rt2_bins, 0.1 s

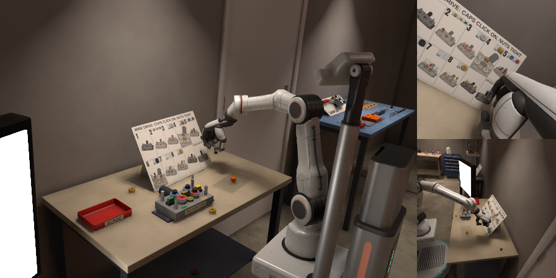R 655 -203 116, 0 1 -100, 99 -14 -1, 12, tips 24 43 155, 25 90 157, 9 62 105, -14 57 94, -30 55 85. Base. Camera -326 1218 794, 55 -77 -34, -80 -60 6

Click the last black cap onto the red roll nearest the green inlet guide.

0 136 111 128 129 128 127 233 128 128 128 128 128 128 128 128 128 128 128 128 128 128 128 128 128 128
